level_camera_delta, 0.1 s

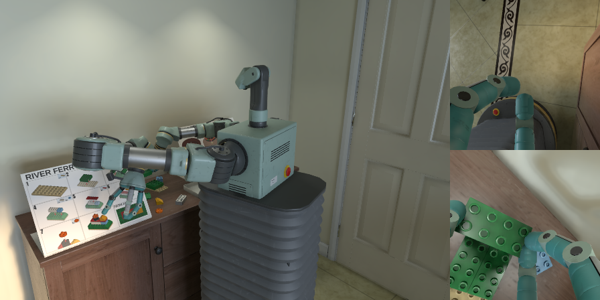R -381 648 1624, -43 85 29, 55 -1 84, 39, tips 0 -67 146, 5 6 146, -5 6 147. L -337 581 1037, -16 84 -52, -96 0 28, 56, tips 0 84 146, 12 -7 147, -9 -5 147. Base. Camera 728, 0 32 95, 100 -1 0

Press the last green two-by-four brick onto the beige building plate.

R500520500500500500507t500538498i468479468m532478468 L500500500500500500501t500500500i500501500m500500500 B500500500
